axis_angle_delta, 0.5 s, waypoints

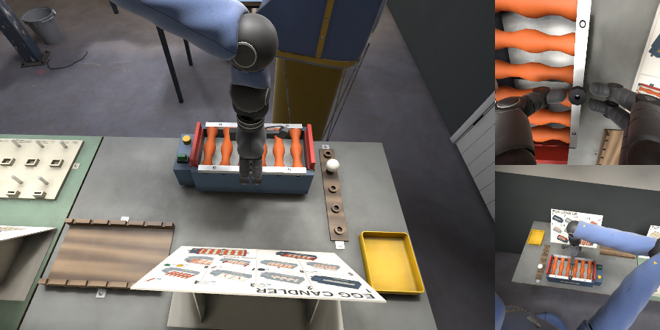R 631 -27 953, 0 0 -100, 95 31 0, 36, tips 0 -30 159, 15 28 160, -15 29 160. Base. Camera 1013 112 1570, -52 -20 -83, -34 94 -2

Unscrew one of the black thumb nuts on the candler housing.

position: 0.0 0.0 0.0; rotation: -0.14 0.13 0.98 0.2; gripper: 2.3; thumb: 0.0 0.4 0.0; index: 0.0 -0.9 0.0; middle: 0.0 -0.9 0.0
base: 0.0 0.0 -0.1
